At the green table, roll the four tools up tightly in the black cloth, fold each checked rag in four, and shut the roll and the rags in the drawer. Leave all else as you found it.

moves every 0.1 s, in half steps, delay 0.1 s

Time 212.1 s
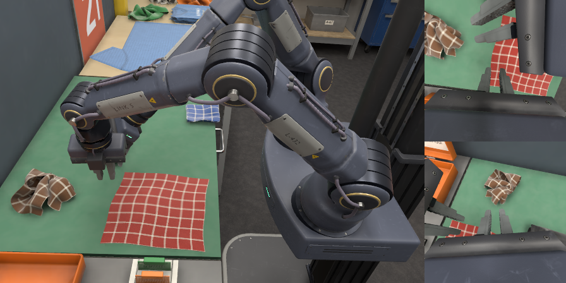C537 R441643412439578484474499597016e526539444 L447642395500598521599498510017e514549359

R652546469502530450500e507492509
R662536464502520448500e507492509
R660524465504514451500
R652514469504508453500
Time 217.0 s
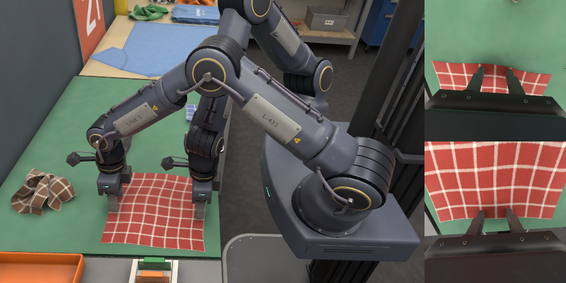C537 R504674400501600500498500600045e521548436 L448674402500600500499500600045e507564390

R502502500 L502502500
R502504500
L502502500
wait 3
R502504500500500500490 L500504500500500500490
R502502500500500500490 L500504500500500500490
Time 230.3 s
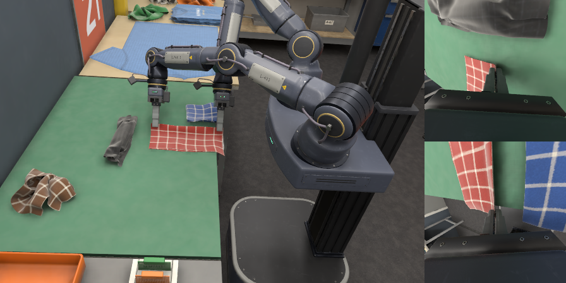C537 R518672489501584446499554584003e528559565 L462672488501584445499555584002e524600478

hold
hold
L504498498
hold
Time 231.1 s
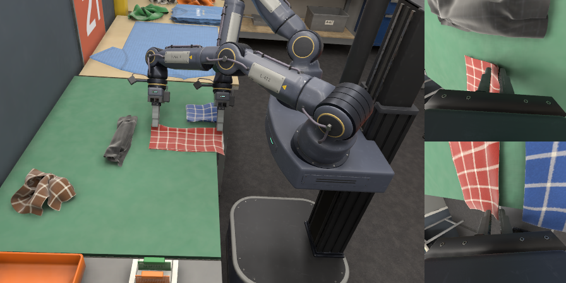C537 R518670490501584446499554584016e529558566 L462670489501585447499553585016e524598478

R502444528516500501500 L504440526516500501500
R502442520522500500500 L503438516524502502500
R501442510526500500500 L504440502528502502500
R497448506526498502500 L505448492526504502500
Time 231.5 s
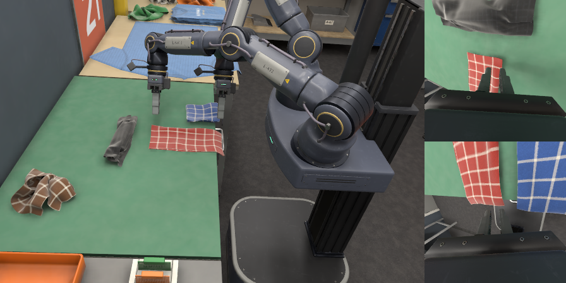C537 R518659494501591458499542591016e540543559 L462658493500592460500540592016e526582476

R492458505519490510500 L506460477522516504500
R488468505511480517500 L511470465519528506500
R486480505508472519500 L514480457515532509500
R482486503508470521500 L514486451513532511500
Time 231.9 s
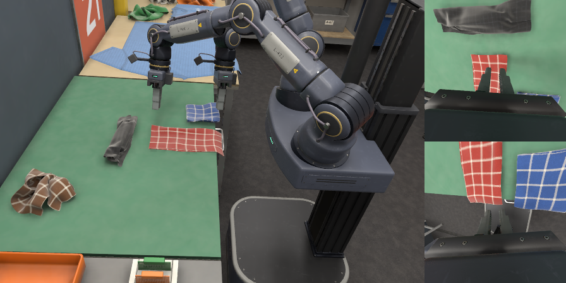C537 R516652496496595468485531594016e547536554 L464652487491596473513528595016e531561470

R480488504506470522500 L516488447513534511500
R480488504506472522500e508498505 L516488447515534509500
R480488506506472524500 L516488450515534509500
R480488504506472524500 L516488449515534509500
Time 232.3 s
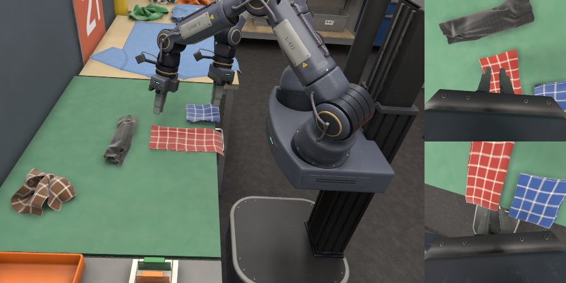C537 R511650497488595470461523589016e549534555 L466650477479597487534520592016e536546458

R482488503506472522500 L518488450513534511500
R480488504506472522500 L518488448513534511500
R480488504506472522500 L518488452513532509500
R480488504506470524500 L518488450515532509500
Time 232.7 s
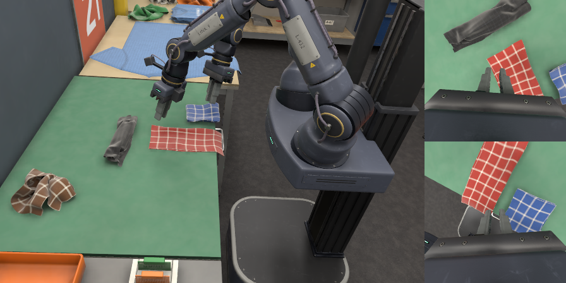C537 R507648498479593470441512580016e551533555 L470648467471596502554515583016e538537442

R482488503508472521500 L518488452515534509500
R482488503508472521500 L518488450515534509500
R480486504506472522500 L518486450515534509500
R482488503504474520500 L516488454513530509500
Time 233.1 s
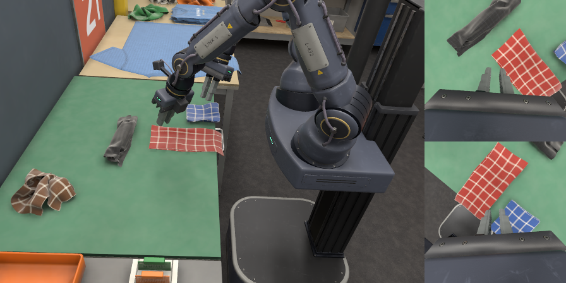C537 R503646499471591470425498566016e553533555 L473646457468593519572511569016e539534420

R490492503503484514500 L512490471509520507500
hold
hold
R502500500500500500500
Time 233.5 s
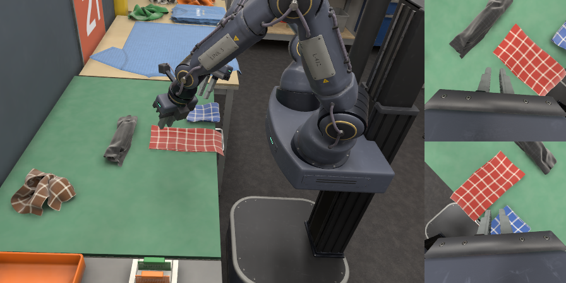C537 R501645499468589469421493561016e554532555 L474644454467591526577511563016e540534411

L502500500
hold
R502498500
L504500498
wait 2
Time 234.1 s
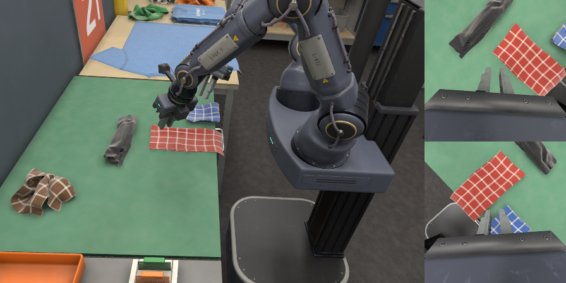C537 R501645499468589469421493560016e554532555 L475645453467591526577510563016e540534411

hold
B496499500
B484497500
B469495500
B454493500
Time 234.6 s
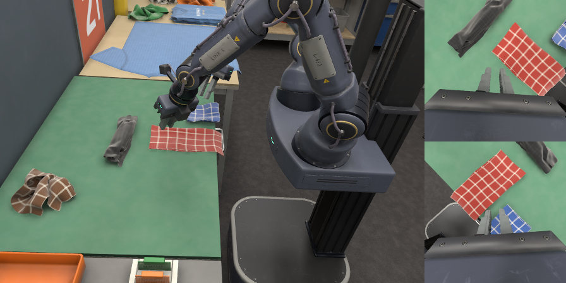C537 R504645500468590469421493560016e560532556 L478645454467591526577510563016e547534412

B447492501
B443491501
B450492501
B462494500
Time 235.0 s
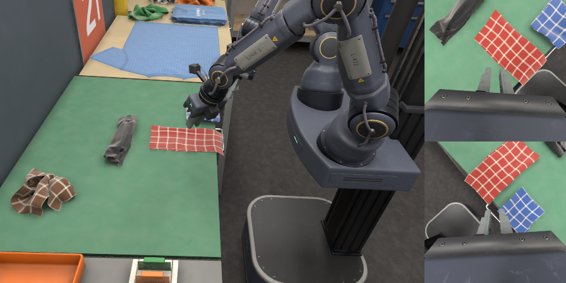C537 R527644503468589469421493560016e581532560 L501644457467591526577511563016e568534416

B478497500
hold
hold
hold
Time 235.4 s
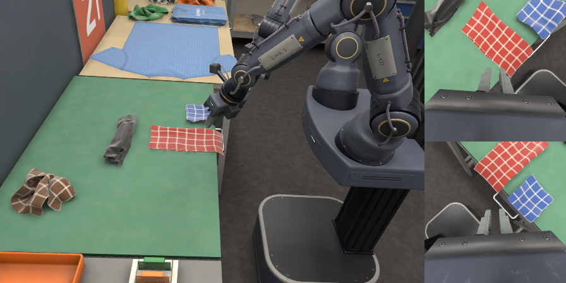C537 R535645504468589469421493560016e587532561 L508645459467591526577511563016e573534417

hold
hold
hold
Le502496518
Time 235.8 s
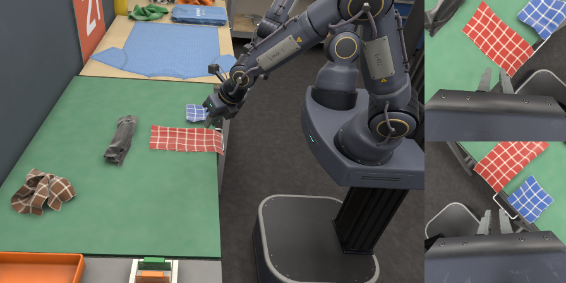C537 R535645504468589469421493560016e587532561 L508645459467591526577510563016e574534416

Le505492530
Le505492534
Le505494530
Le505496532
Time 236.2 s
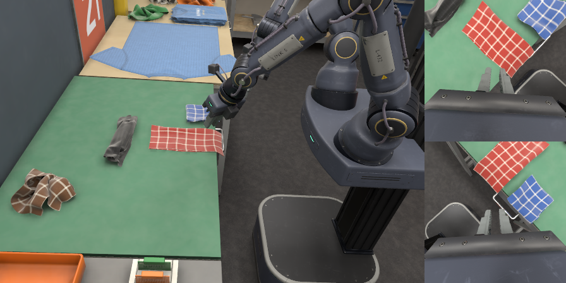C537 R535645504468589469421493560016e587532561 L508645459467591526577510563016e575532422

R500500500500500502540 L502500500500500502540e504496528
R498502498502498506540 L504502500498504504540
R498504494503494508540 L508506499497506506540
R497508492503494508540 L508506499497506508540
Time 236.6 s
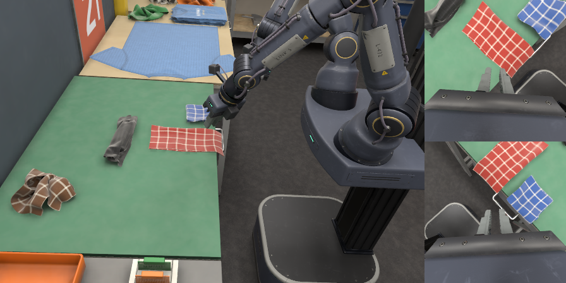C537 R534645504466589469420490559016e586531558 L508645459466590526578512561020e575532426

R498512494503494508536 L508506501497506510530
R498510494505494510500e496474408 L508506501497506510500
R501506494503492510500e506470383 L510506501497508510500
R499506490505490514500 L512508501495510512500
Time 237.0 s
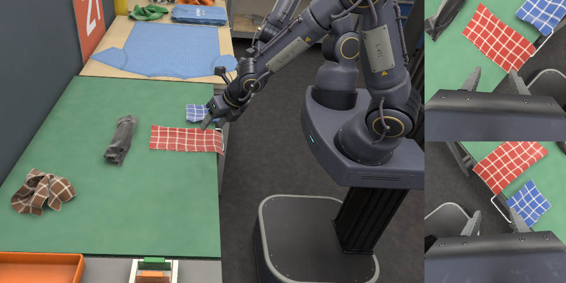C537 R533647503463588469418485555059e585527542 L510647459461588525579519558058e575532425

R493510493505488518500 L514512501495512516500
R485510493508488521500 L516514503494514519500
R485514491510486525500 L518516502492516523500
R487518489510484529500 L521518506490520527500
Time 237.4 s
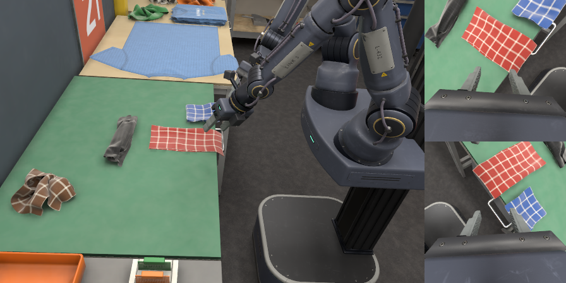C537 R531650501455584469416472547059e584527517 L512650459453584525581531549058e574533424

R487520487510482529500 L522520504490520529500
R485520487510482529500 L522520504490520529500
R487518485510482529500 L523520506492520527500
R489518485510482529500e474568410 L523520506490520527500
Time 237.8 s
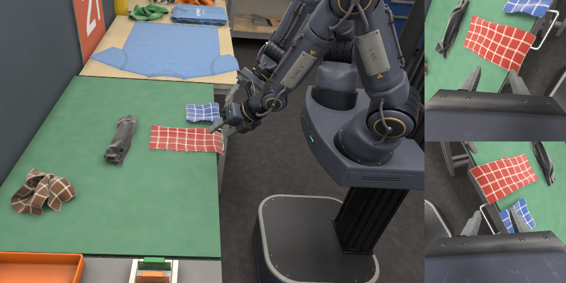C537 R528654498442575469419452534059e579537495 L516654460440575528579550535058e569536426

R489520485510480529500e471572416 L525520506490520527500e459534513
R489520487510480529500e470578428 L525520506490520529500e455540516
R489522485508482529500 L523520506490520529500
R491524485508482529500 L521524506490520529500
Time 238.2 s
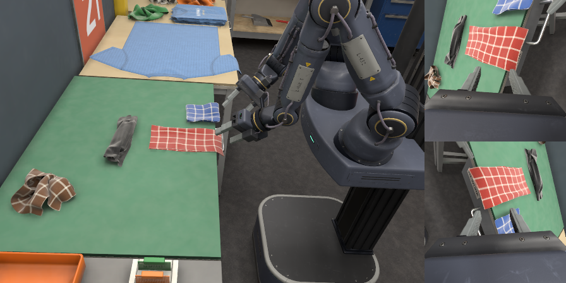C537 R525658495433565465427434518059e573552480 L521658461431565532572566520058e560544430

R493528489509484531500 L517528507490518529500
R497534490509488531500 L512534505491512531500e434590530
R499540492509492533500 L508540505491508533500e433610534
R501544494509494533500 L506542505491506535500e437620535
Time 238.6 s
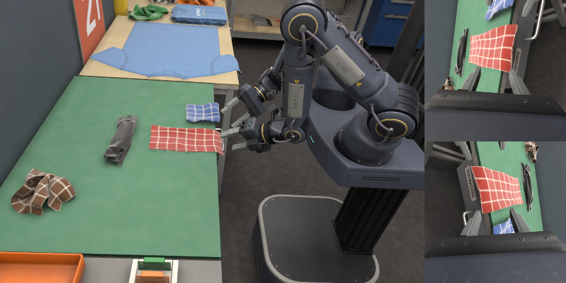C537 R524664493423552462442419507059e567573469 L524665462423552536558581507058e548562436

R504546498509494535500 L504546506491506535500e446630525
R506544498507496532500 L504542506493504531500e460624507
R506528498504498520500 L504526504496502520500e476576498
L504506502
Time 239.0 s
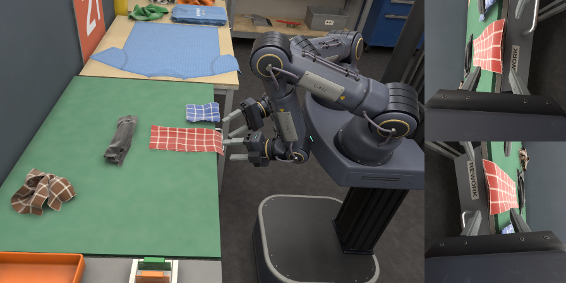C537 R524674492415536462461408500059e565594465 L525674463414536537539592501058e539584440

hold
hold
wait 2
L500498502
hold
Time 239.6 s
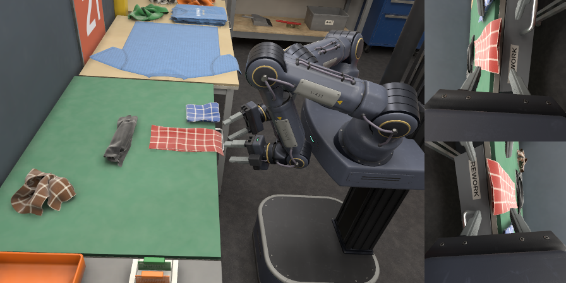C537 R524674492414535462463407500059e565594465 L525674463414535537537593500058e539585439

hold
L500498500
R494500499 L494500501
R486500497 L486502503
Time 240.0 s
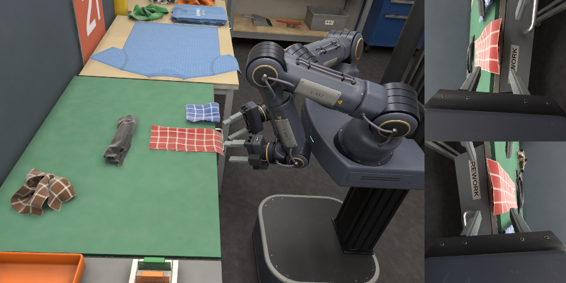C537 R524674492414535462462407500059e565594465 L524674463414535537537593500058e539584439

R482500498 L482504503
R484500497 L482502505
R484500495 L482502505
R484500495 L482500505
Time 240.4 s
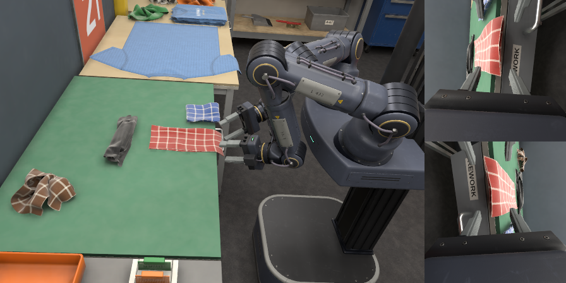C537 R520674491414535461463407500059e564593465 L520675464414535537537593500058e539583439

R482500496 L482500503
R484498495 L482498505
R484496495 L484496505
R488494497 L488492505
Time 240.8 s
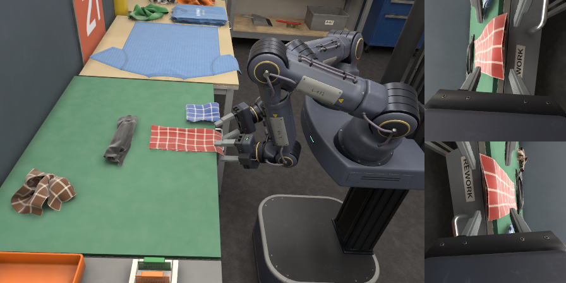C537 R516674490414535462462407500059e564591466 L516675465414534537537593500058e540581439

R494490499 L496488502
R500486500 L502482502
R506484501 L508480501
R510484501 L510482501
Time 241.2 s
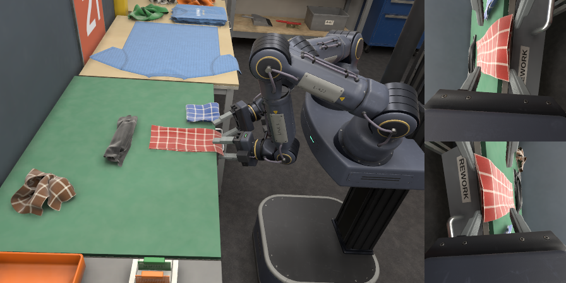C537 R516672489414535462462407500059e565589466 L516672465414535537537593500058e541578439

R510488501
hold
L500498500
R500500500
R502500500500500500460 L502498500500500500460
